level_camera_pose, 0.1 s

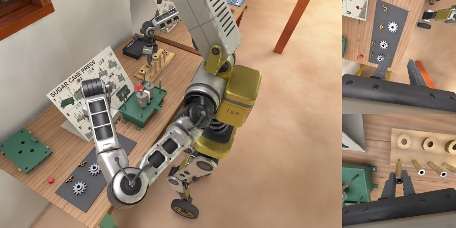R -84 831 1034, -1 100 0, 17 0 99, 16. L -198 668 437, 0 100 0, 92 0 -40, 42. Base. Camera 975, 4 79 61, 100 -5 0
R479708508499600500517500599016 L451667359500600500592500460042 B500500500

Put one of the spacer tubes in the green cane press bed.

R479696505499600500516500599000
